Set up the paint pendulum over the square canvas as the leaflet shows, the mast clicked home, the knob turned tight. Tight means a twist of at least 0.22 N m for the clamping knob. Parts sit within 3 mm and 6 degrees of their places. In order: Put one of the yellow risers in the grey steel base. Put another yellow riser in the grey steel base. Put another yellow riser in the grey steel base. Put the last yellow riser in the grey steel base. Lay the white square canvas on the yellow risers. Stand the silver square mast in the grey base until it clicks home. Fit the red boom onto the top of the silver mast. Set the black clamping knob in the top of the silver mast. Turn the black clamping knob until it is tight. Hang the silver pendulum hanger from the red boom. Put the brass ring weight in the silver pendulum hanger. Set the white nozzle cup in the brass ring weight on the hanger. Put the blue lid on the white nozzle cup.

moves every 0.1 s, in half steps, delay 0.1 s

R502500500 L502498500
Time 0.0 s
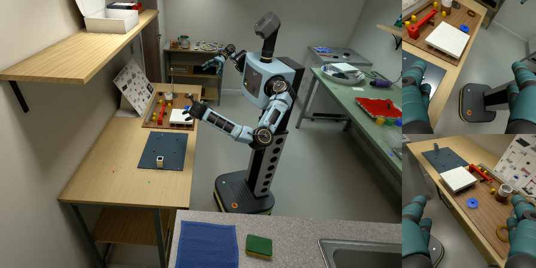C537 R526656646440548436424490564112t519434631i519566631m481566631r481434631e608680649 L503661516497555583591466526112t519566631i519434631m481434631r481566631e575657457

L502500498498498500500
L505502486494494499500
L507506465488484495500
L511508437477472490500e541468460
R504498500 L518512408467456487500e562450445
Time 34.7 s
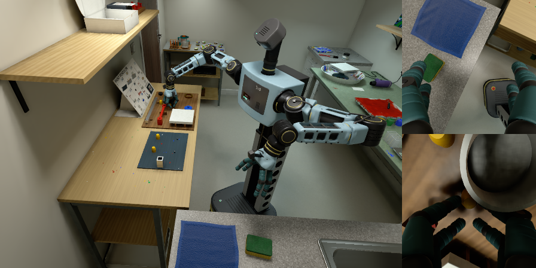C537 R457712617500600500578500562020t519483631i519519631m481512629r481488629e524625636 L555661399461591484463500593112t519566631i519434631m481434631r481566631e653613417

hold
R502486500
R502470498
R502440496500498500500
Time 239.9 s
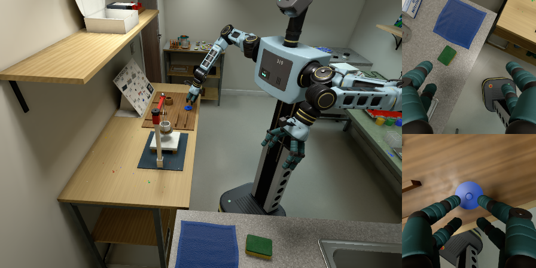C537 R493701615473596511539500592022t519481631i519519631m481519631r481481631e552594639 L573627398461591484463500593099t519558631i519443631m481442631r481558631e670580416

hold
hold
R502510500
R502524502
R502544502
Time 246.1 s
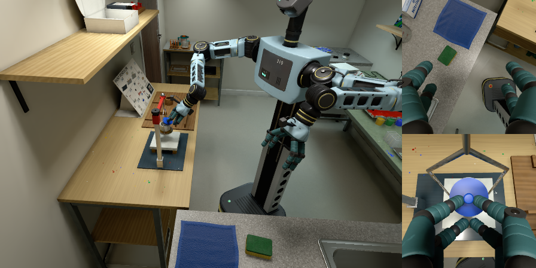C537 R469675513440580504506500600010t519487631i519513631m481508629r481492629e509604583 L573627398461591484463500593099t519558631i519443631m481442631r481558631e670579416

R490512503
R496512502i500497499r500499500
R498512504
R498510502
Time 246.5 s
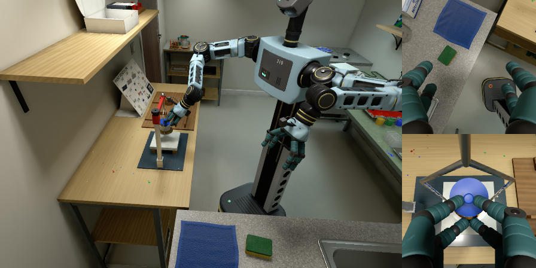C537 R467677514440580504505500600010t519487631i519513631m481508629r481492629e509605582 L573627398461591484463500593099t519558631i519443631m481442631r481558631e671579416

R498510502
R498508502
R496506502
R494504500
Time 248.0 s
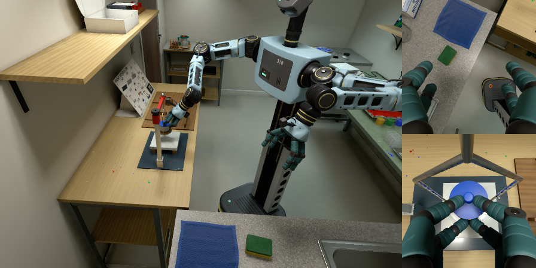C537 R465679513440580503505500600010t519487631i519513631m481508629r481491629e509606582 L573627398461591484463500593099t519558631i519443631m481442631r481558631e670579416

Rt500501500i500499500r500501500
Rt500499500i500501500m500501500r500499500
Rt500496500i500504500m500504500r500496500
Rr500495500
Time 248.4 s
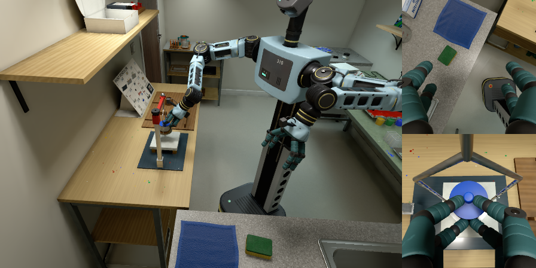C537 R466679513440580503505500600011t519486631i519513631m481509629r481491629e509606582 L573627398461591484463500593099t519558631i519443631m481442631r481558631e670579416

hold
hold
Rt500498500i500503500
hold
Rt500498501i500503501
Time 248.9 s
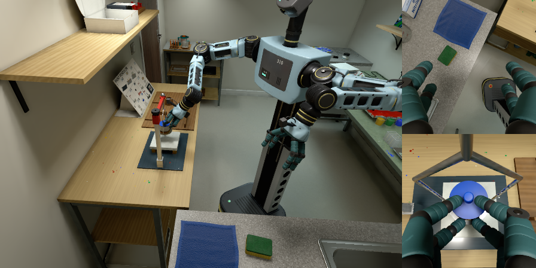C537 R466679513440580503505500600016t519484630i519515630m481512629r481487629e509606582 L573627398461591484463500593099t519558631i519443631m481442631r481558631e670579416

Rt500498501i500503501
R508498501
R518494503t499492501i500509501m500508501r500493501
R542488501t499491500i500510501m500509501r500492501
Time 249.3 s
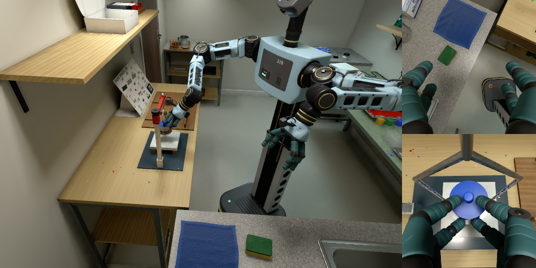C537 R466679513440580503505500600019t519482631i519517631m481512629r481487629e509606582 L573627398461591484463500593099t519558631i519443631m481442631r481558631e670579416

R566480499t499491500i500507500m500510501r500491501
R590468497t500494500i500505500m500510501r500491501
R600460496t500498500r500493501
R586460499
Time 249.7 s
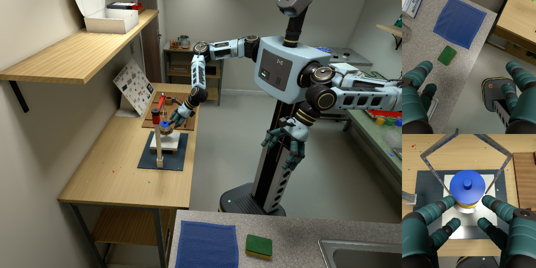C537 R476676513440580503505500600037t518472631i519526631m481523631r481477631e509605583 L573627398461591484463500593099t519558631i519443631m481442631r481558631e671579416

R564468499
R536480501
Rm500501500r500499500e498492494
hold
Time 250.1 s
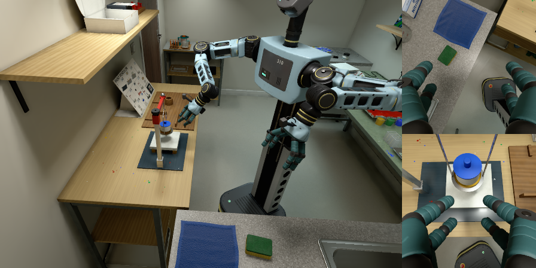C537 R487671512440580503505500600038t518472631i519527631m481526631r481474631e509604583 L573627398461591484463500593099t519558631i519443631m481442631r481558631e670579416

hold
hold
hold
hold
hold
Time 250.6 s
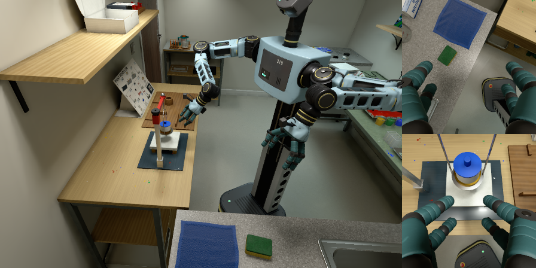C537 R487671512440580503505500600038t518472631i519527631m481527631r481473631e509604583 L573627398461591484463500593099t519558631i519443631m481442631r481558631e670579416

R500498504
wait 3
R494510504
R484522503
R468548503
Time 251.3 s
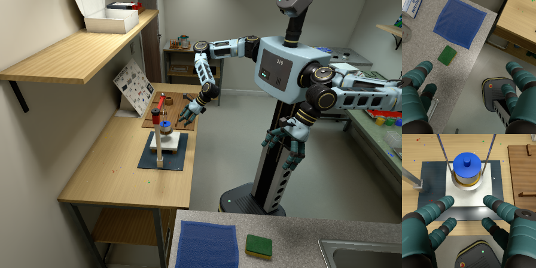C537 R486672512440580504505500600038t518472631i519527631m481527631r481473631e509604583 L573627398461591484463500593099t519558631i519443631m481442631r481558631e670579416

R454568502
R446574502
R446566502
R452546504
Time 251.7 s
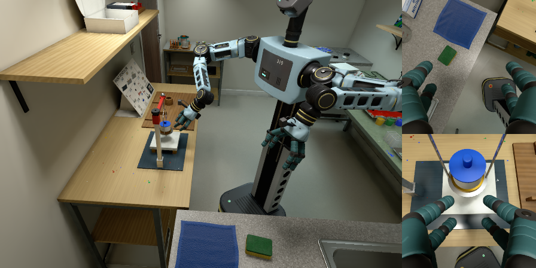C537 R478683512440580504506499600038t518472631i519527631m481527631r481473631e509608581 L573627398461591484463500593099t519558631i519443631m481442631r481558631e670579416

R460526505
R470510506
R480502504
R488500505
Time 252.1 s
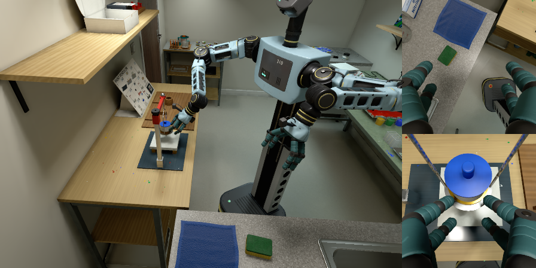C537 R472686513440580504506500600038t518472631i519527631m481527631r481473631e510610580 L573627398461591484463500593099t519558631i519443631m481442631r481558631e671579416

R492500505
R494500504
R496498504
R498498504
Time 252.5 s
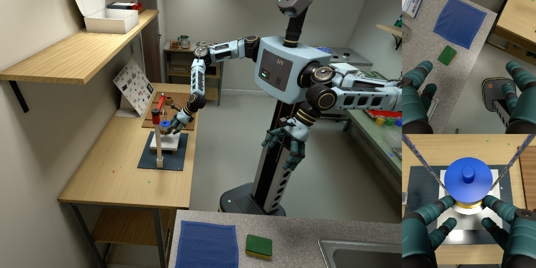C537 R471686513440580503505500600038t518472631i519527631m481527631r481473631e510610580 L573627398461591484463500593099t519558631i519443631m481442631r481558631e670579416

R498498504
hold
hold
R508500503
R516496503
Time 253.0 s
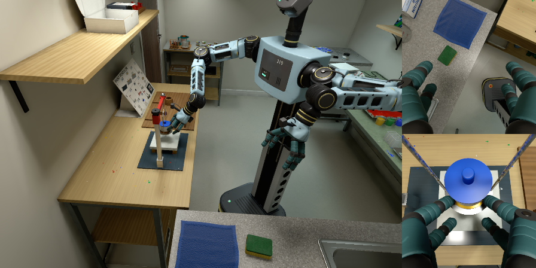C537 R471686513440580503505500600038t518472631i519527631m481527631r481473631e510609580 L573627398461591484463500593099t519558631i519443631m481442631r481558631e670579416

R532482501
R546464500
R562444499
R570432498
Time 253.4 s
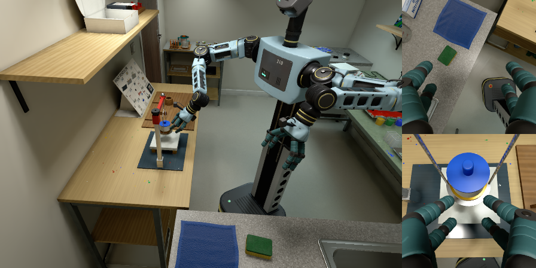C537 R477682513440580503505500600038t518473631i519527631m481527631r481473631e509608582 L573627398461591484463500593099t519558631i519443631m481442631r481558631e670579416

R564436499
R548448500
R528470502
hold
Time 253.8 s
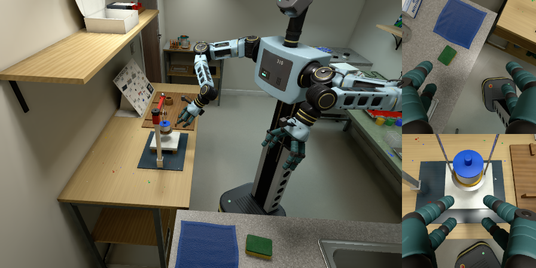C537 R485673512440580503505500600038t518473631i519527631m481527631r481473631e509605583 L573627398461591484463500593099t519558631i519443631m481442631r481558631e670579416

hold
R502498502
hold
hold
R512498499t500488500i500512500m500512500r500488500
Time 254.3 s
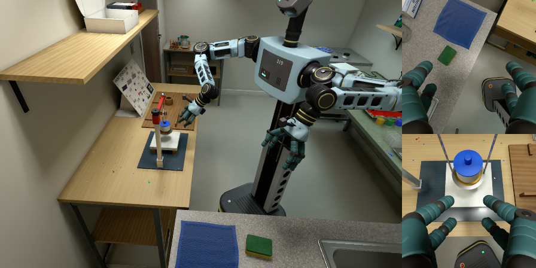C537 R486672512440580503505500600038t518473631i519527631m481527631r481473631e509605583 L573627398461591484463500593099t519558631i519443631m481442631r481558631e670579416

R526500494e497496488
R549502484t500490500
R570504472
R586514449
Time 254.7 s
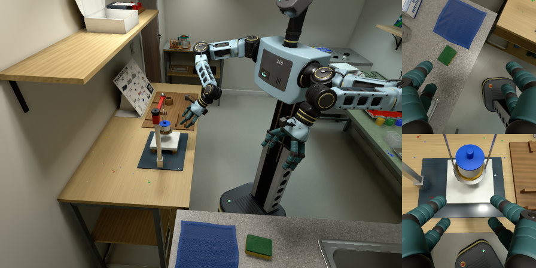C537 R492673510440580503505500600061t518461631i519538631m481538631r481462631e509605579 L573627398461591484463500593099t519558631i519443631m481442631r481558631e670580416

R589522430
R582526419
R572526422
R553522437
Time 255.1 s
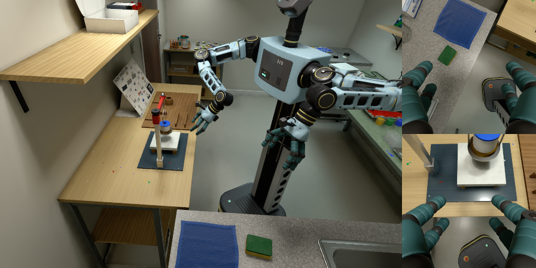C537 R505676498440580504506499600061t518461631i519538631m481538631r481462631e511611564 L573627398461591484463500593099t519558631i519443631m481442631r481558631e670580416

R539516457
hold
hold
hold
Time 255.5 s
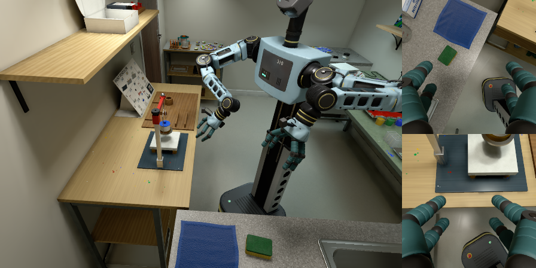C537 R510678492440580504506500600061t518461631i519538631m481539631r481462631e513613558 L573627398461591484463500593099t519558631i519443631m481442631r481558631e670580416

hold
hold
hold
hold
hold
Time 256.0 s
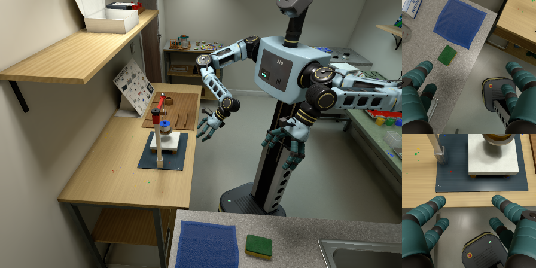C537 R510679492440580503505500600061t518461631i519538631m481539631r481462631e513613558 L573627398461591484463500593099t519558631i519443631m481442631r481558631e670580416

hold
hold
hold
R502500502
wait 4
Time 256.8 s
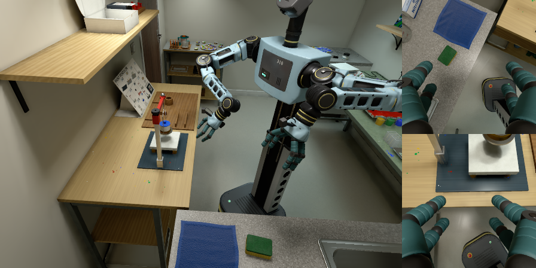C537 R510679492440580503505500600061t518461631i519538631m481539631r481462631e513613558 L573627398461591484463500593099t519558631i519443631m481442631r481558631e670580416

hold
hold
hold
hold
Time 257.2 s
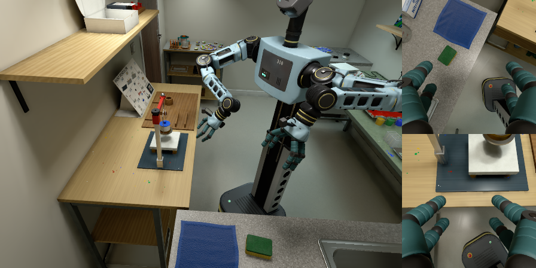C537 R510679492440580503505500600061t518461631i519538631m481539631r481462631e513613558 L573627398461591484463500593099t519558631i519443631m481442631r481558631e670580416

done
